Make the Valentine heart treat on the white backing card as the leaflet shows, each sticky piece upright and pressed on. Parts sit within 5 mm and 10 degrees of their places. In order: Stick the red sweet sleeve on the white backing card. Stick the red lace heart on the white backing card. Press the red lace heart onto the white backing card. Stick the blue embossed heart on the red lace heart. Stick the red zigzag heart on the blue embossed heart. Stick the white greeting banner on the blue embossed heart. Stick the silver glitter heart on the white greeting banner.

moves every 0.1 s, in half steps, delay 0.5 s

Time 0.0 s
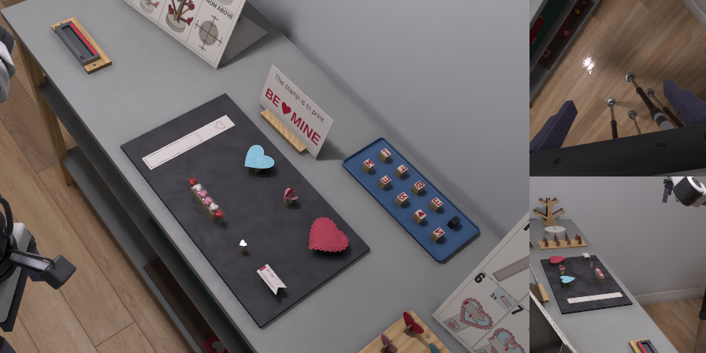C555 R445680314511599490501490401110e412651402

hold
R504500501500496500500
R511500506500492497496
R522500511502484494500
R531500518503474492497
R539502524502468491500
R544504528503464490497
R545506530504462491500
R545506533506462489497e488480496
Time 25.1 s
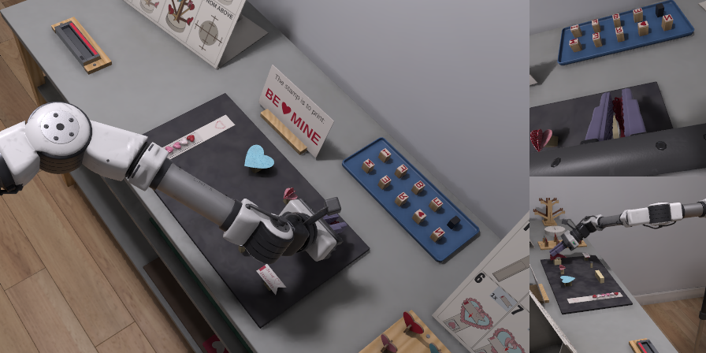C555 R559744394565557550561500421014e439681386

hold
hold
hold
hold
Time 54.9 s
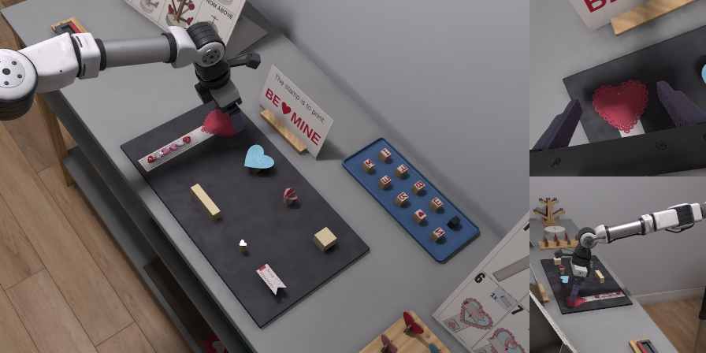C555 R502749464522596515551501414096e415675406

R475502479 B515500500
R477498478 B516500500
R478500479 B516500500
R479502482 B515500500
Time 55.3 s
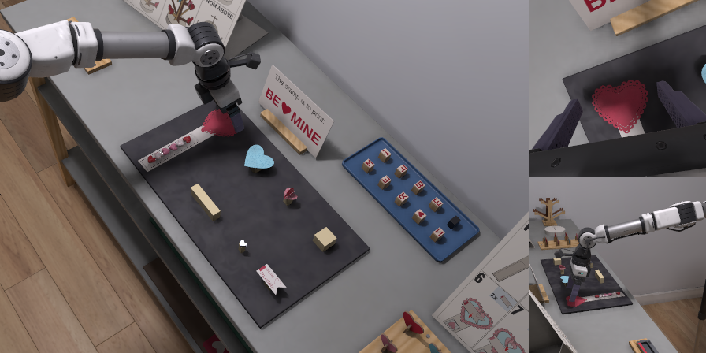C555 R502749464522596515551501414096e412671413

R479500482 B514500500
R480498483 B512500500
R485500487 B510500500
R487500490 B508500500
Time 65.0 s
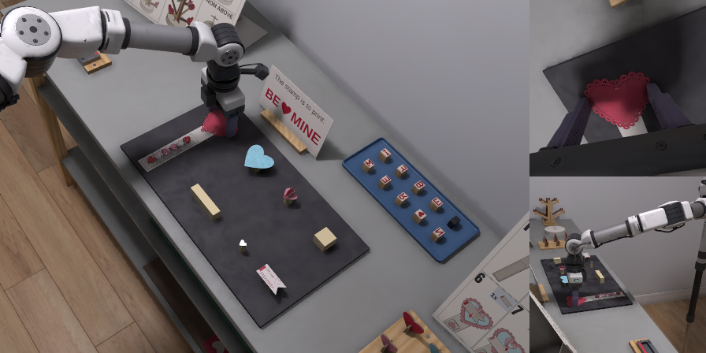C555 R499756462500600501551501414065e421670424

hold
hold
hold
hold
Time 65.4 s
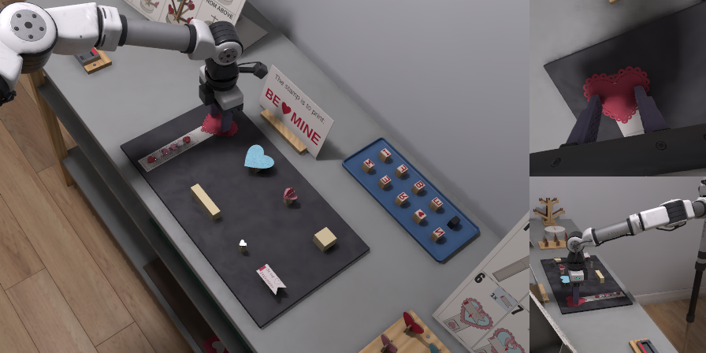C555 R497755461500600502551501414042e419668425

R500502500
hold
R500504500
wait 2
R500502500
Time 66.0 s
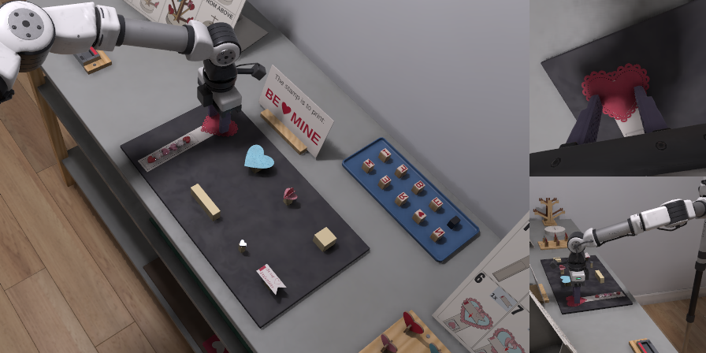C555 R497755461500600501551501414042e419668425

hold
R500504500
hold
R500502500
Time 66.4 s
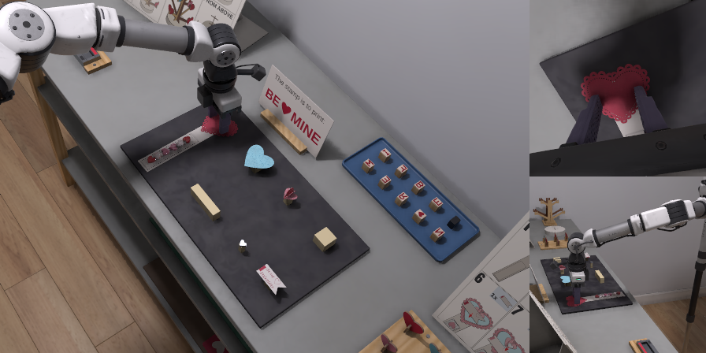C555 R497756461500600501551501414042e419668425

R500500500
hold
hold
hold
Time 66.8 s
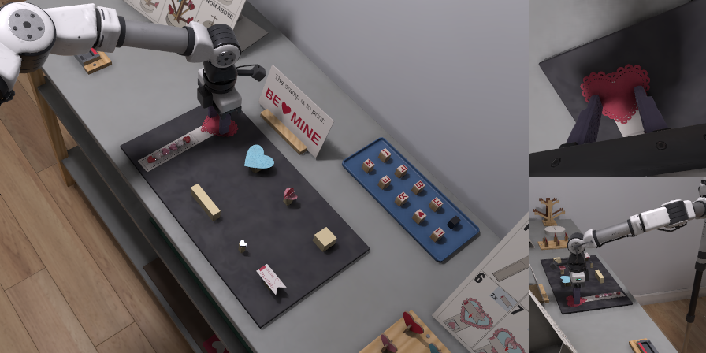C555 R497756461500600501551501414042e419668425

hold
hold
hold
R500502500500500500496
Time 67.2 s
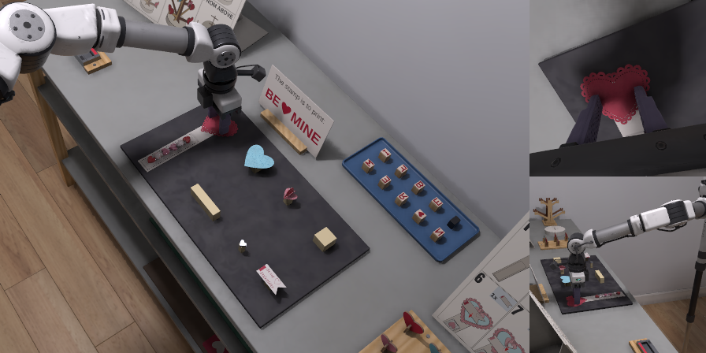C555 R497756461500600501551501414042e419668425

hold
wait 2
R500502500500500500495
hold
hold
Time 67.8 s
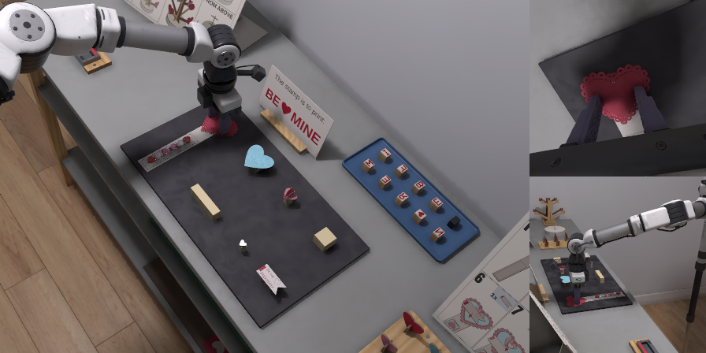C555 R497756461500600501551501414042e419668425

hold
R500502500500500500494
hold
hold
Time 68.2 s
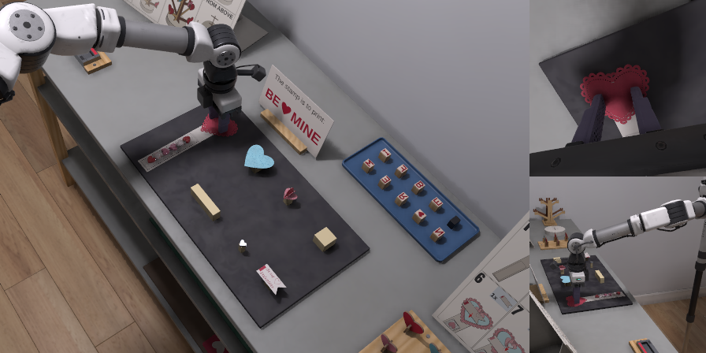C555 R497756461500600501551501414034e419668425

hold
hold
hold
R500496500
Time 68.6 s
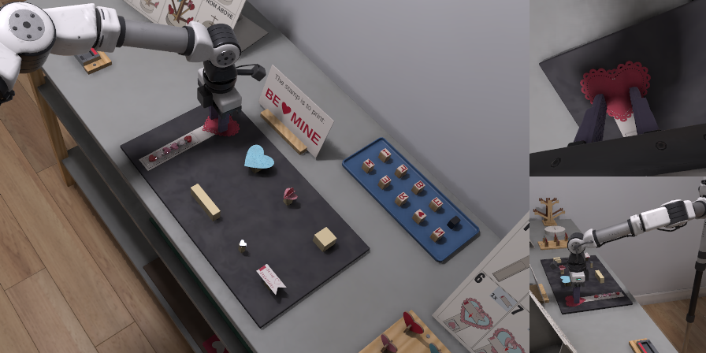C555 R497756461500600501551501414027e419668425

R498490499500500500540
R492490497500502500540
R486496492500506500540
R485502494500506500540
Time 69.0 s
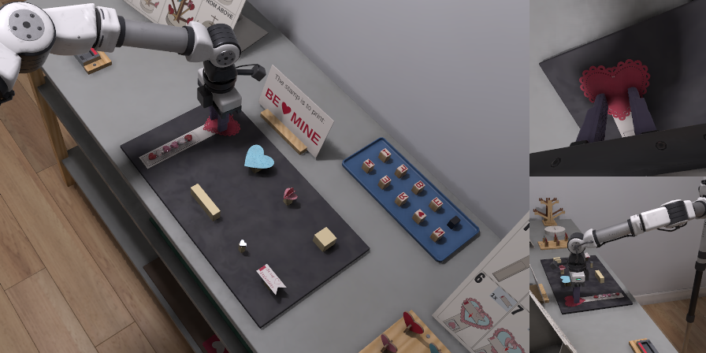C555 R497756461500600501551501414028e419668425

R489506494500504500540
R494504498
hold
hold
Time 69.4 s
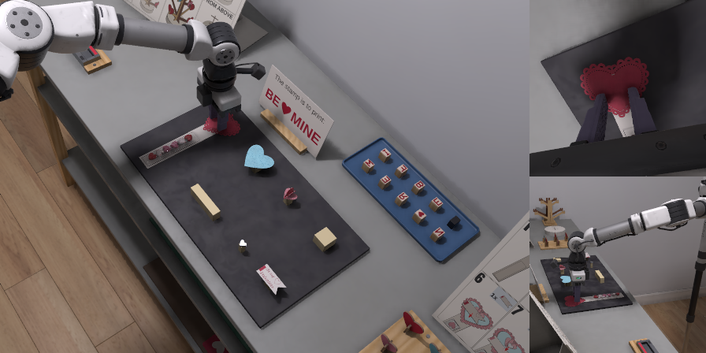C555 R496755461500600501551501414028e418667425

R500500500
hold
hold
hold
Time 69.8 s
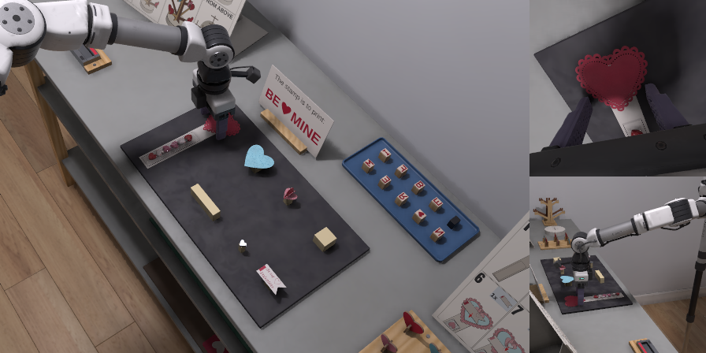C555 R494755459500600501548501412076e416666426

hold
R500504500
R500506500
R500506500
R500504500
hold
R500502500
hold
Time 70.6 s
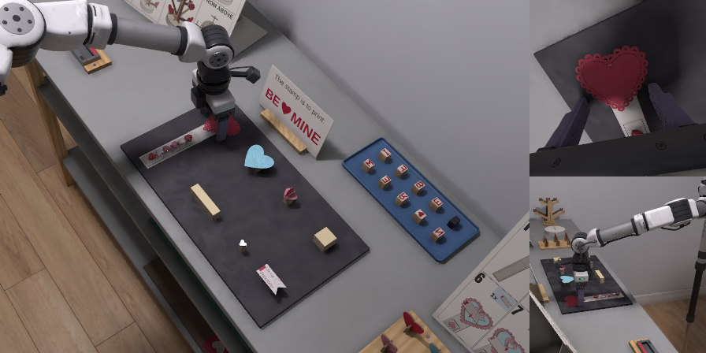C555 R494756460500600501548501412076e416666426

hold
hold
R500500500500500500494
hold
hold
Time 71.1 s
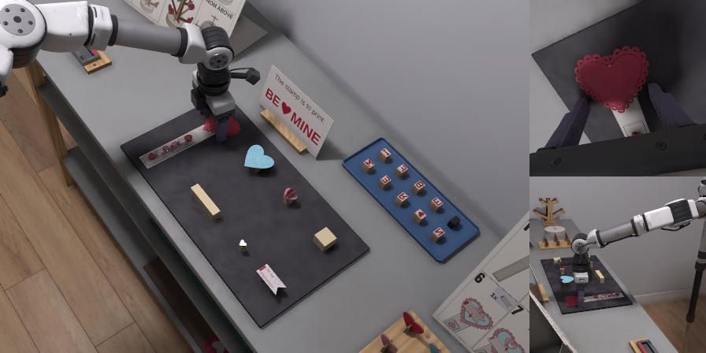C555 R494757460500600501548501412076e416667426

hold
hold
hold
R500500500500500500495
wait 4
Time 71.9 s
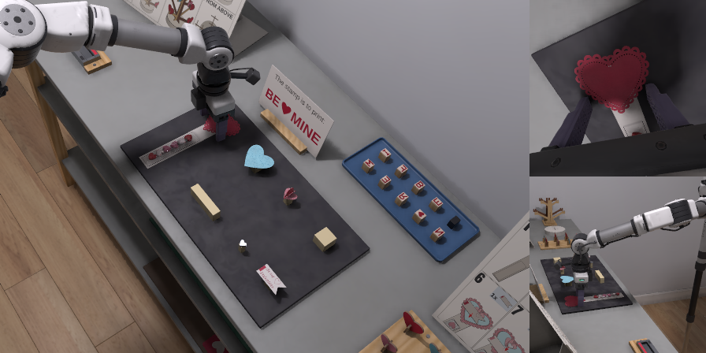C555 R494757460500600501548501412070e416667426

hold
R500500500500500500505
hold
hold
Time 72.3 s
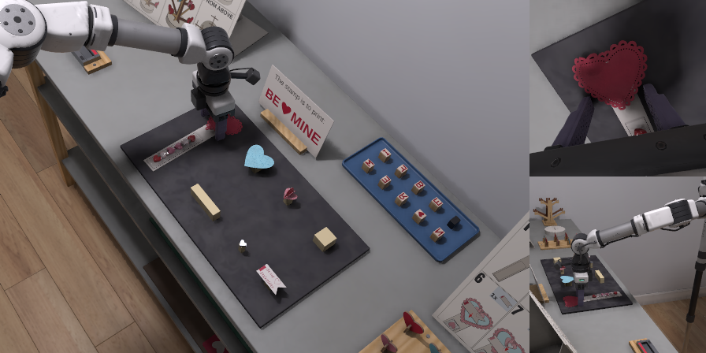C555 R494757460500600501548501412065e416667426

hold
hold
hold
R500496500500502500500
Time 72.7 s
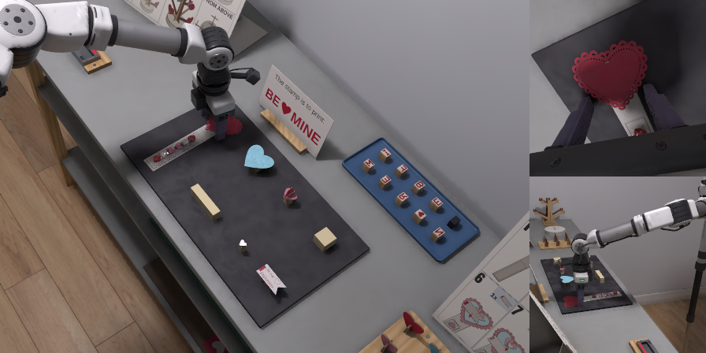C555 R494757460500600501548501412065e416667426

R500486500500506500500
R502478501500514500496
R503480502499522502500
R506486505497530500492
R511494506497534500500
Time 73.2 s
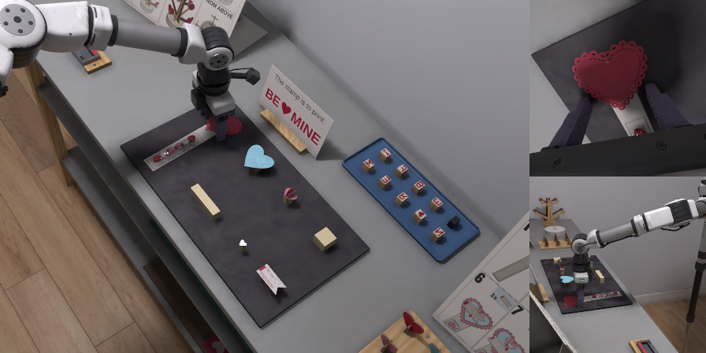C555 R494757460500600501548501412070e416667426

R510498507497536500496
R511500506498536499500
R510500507498536499496
R510500507499538502500
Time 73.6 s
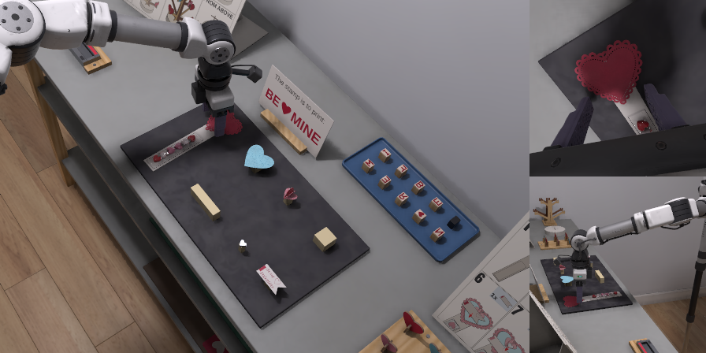C555 R494753460500600501537501407062e416666426

R510500507499536502496
R511500506497536500500
R510500507497536500496
R510500507498536499500
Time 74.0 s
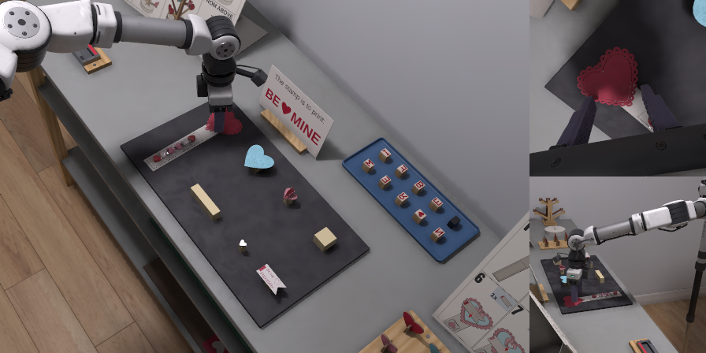C555 R497752461500600499511499401054e418668425

R508500506498536499496
R508500506497538500500
R508500509499538502500
R508500509499536502500
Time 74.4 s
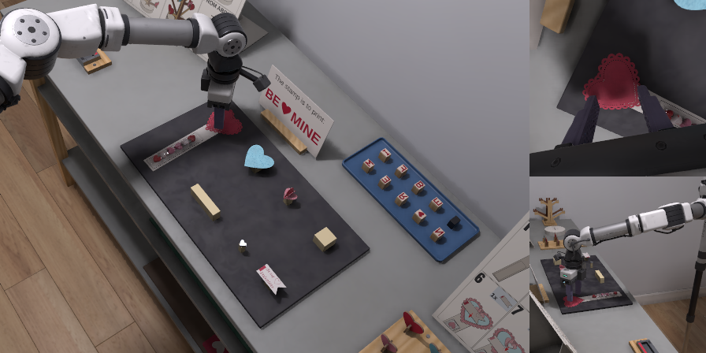C555 R499752463498600498483497401046e421671424

R510500507498536499500
R507500508498536499500
R507500508499536502500
R508500509499536502500
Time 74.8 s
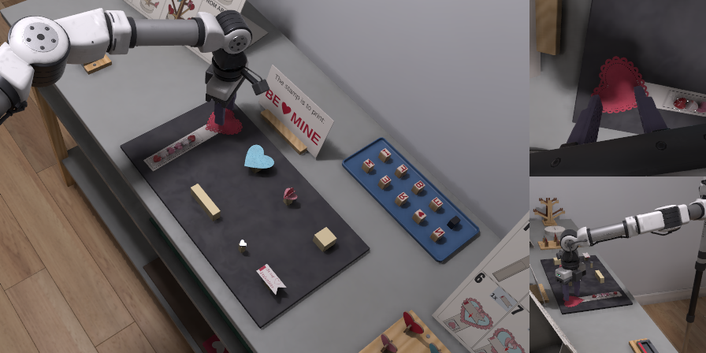C555 R500752464497600496457496410042e425674423

R507504508497534500500
R505508506498530499500
R502508504500524500500
R502508501500516500500
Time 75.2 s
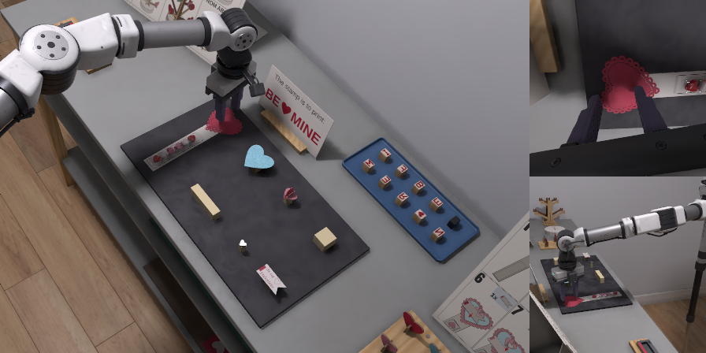C555 R502752466496600496435495424042e429676421

R500506500500510500500
hold
hold
hold
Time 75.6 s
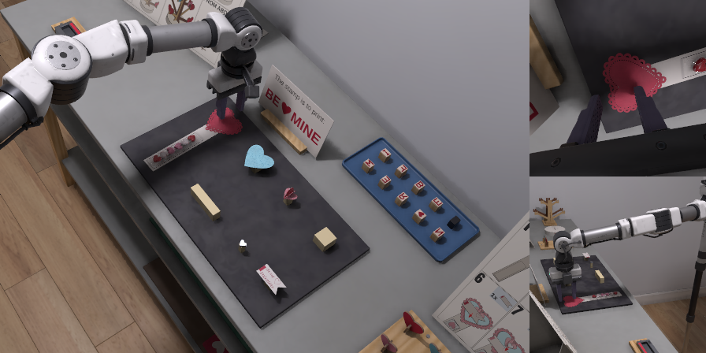C555 R503753467495600496419493442042e433679419

R500500500500496500504
R497500500500490500513
R494500498500484500500
R494500498500478500523
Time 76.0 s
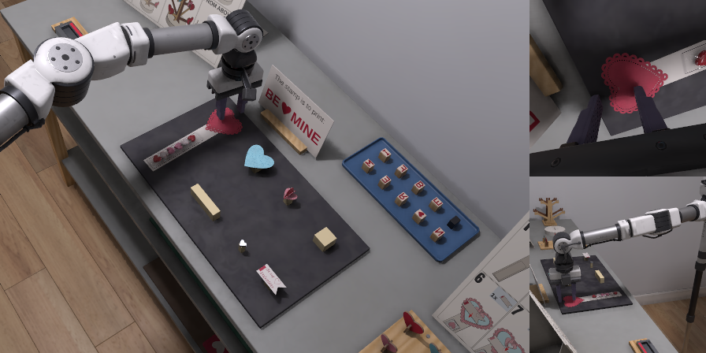C555 R503754467494600496415493448042e434680418

R494500498500474500500
R492502497500472500500
R491504498500474500500
R494506498500478500500
R498506499501484498500
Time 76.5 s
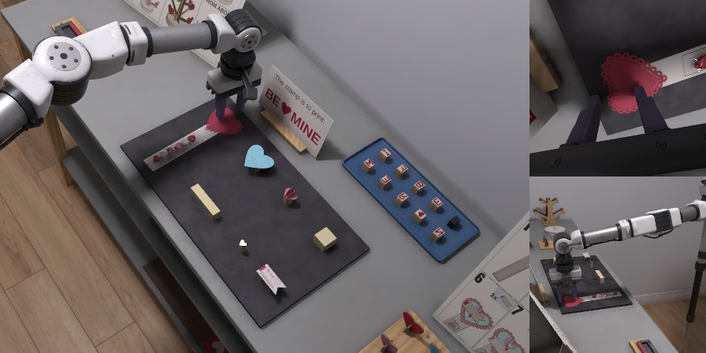C555 R503754467495600496419493442050e433679419

R500506500501490498500
hold
hold
hold
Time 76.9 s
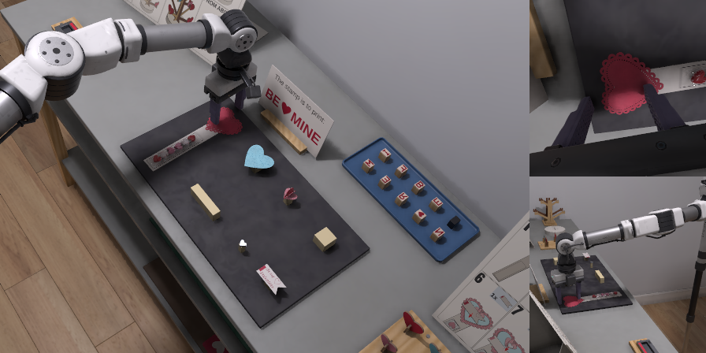C555 R501754467496600495431494427065e430678421

hold
hold
R500502500
hold
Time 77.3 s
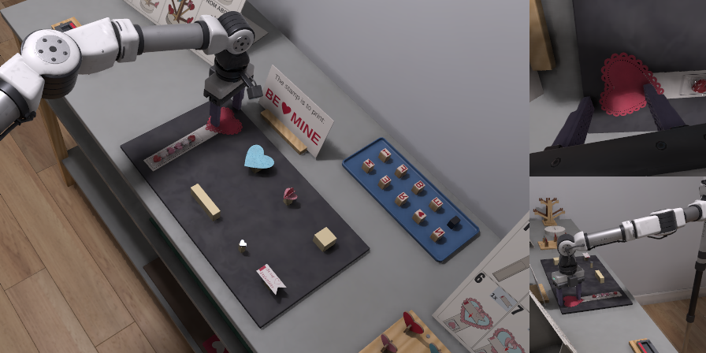C555 R501755467497600496438495422065e429678421

R500502500
R500502500
hold
R500502500
R500500500
hold
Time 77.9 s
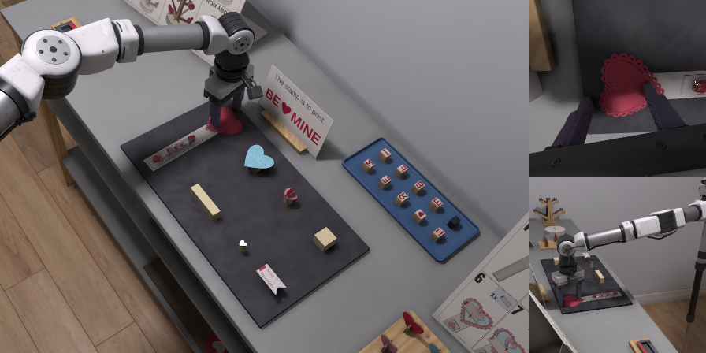C555 R501756467497600496438495422065e429679421

hold
hold
hold
hold
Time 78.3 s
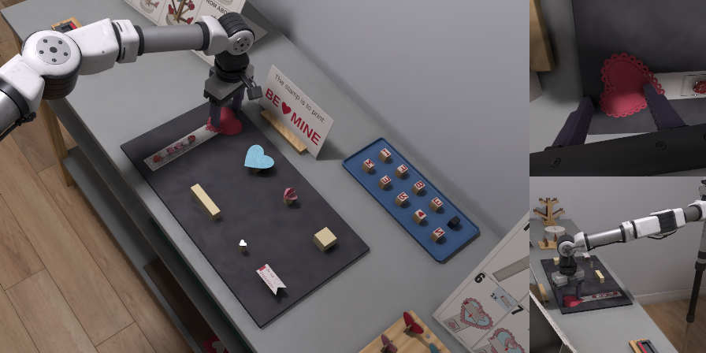C555 R501756467497600496438495422065e429679421

R500502500
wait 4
R500502500499500502495
hold
hold
hold
R500502500500500500495
hold
hold
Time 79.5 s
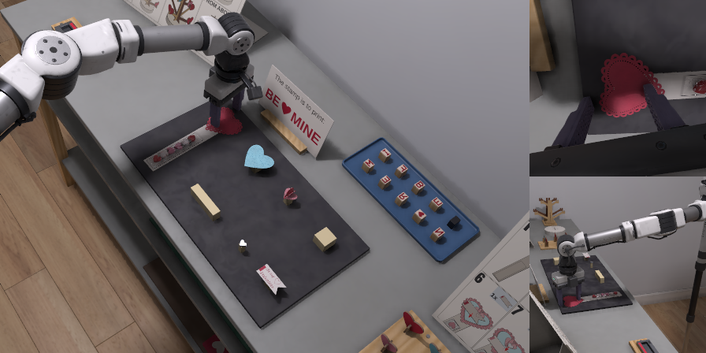C555 R501756467497600496438494422065e429679421

hold
R500502500500500500495
hold
hold
